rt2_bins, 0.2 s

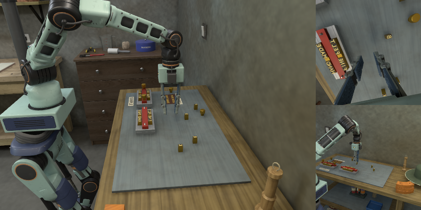R 554 -88 86, -1 0 -100, 100 -2 -1, 33. Base. Camera 460 -929 517, 5 90 -44, 100 -7 -3

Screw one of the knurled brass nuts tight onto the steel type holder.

0 170 146 128 129 128 126 194 128 128 128
